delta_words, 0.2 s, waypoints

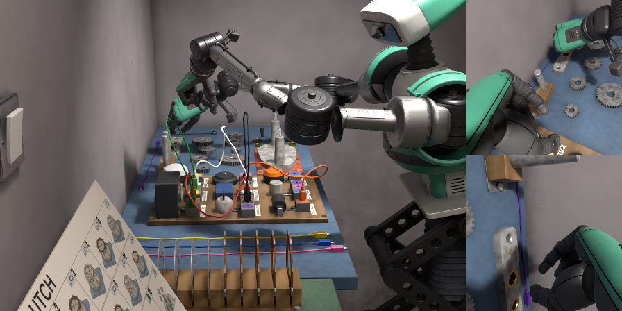R -173 524 1981, -34 73 59, -87 0 -50, 7, tips 15 31 124, 15 63 125, 6 44 74, -10 40 66, -21 40 59. L -74 388 1694, 27 93 26, 71 -1 -71, 16, tips 15 -24 125, 15 -68 125, 6 -43 74, -10 -40 66, -21 -39 60. Base. Camera 591, 0 29 96, 100 2 0

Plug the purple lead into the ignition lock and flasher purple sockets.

R right 1 down 1 away 2 tipaway 0 open 1t500500500i500500500m500499499l500500499 L right 1 away 3 tipaway 0t500500500i500500500m500500500r500500500l500500500 B495458499
